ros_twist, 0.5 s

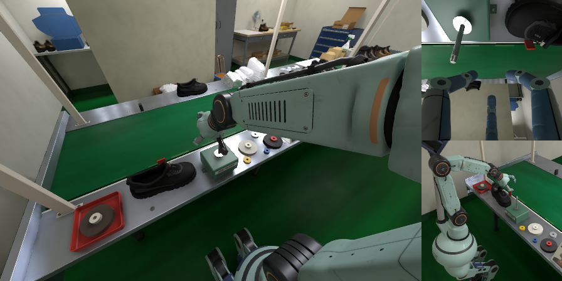R 421 -9 255, 64 0 -77, 40 86 33, 58, tips 0 -37 146, 32 19 147, -32 18 146. Base. Camera 51 169 618, 62 -35 -70, -50 -87 0

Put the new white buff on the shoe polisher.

twist: {linear: {x: 0.001, y: -0.245, z: 0.008}, angular: {x: -0.34, y: 0.03, z: -0.12}}
gripper: {position: 0.058}
thumb: {thumb_x: 0.000, thumb_y: 0.000, thumb_z: 0.000}
index: {index_x: 0.000, index_y: 0.000, index_z: 0.000}
middle: {middle_x: 0.000, middle_y: 0.000, middle_z: 0.000}
cmd_vel: {linear: {x: 0.000, y: 0.000}, angular: {z: 0.000}}
